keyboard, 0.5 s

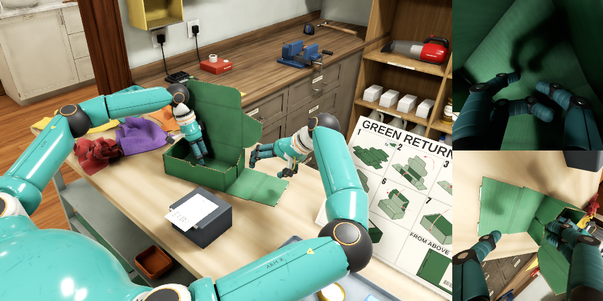R 102 602 825, -50 76 41, -85 -53 -4, 76, tips 0 -53 145, 12 40 147, -12 40 147. L -90 678 966, 28 96 -10, -38 21 90, 3, tips 0 22 139, 12 -19 146, -12 22 97. Base. Camera 1555, -1 55 83, 100 2 0

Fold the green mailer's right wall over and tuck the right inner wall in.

R> d43 f11 s4 k15 e20 j13 x32 thumb 0 17 0 index 0 -10 0 middle 0 -9 0 L> z3 thumb 0 -1 -3 index 0 -5 1
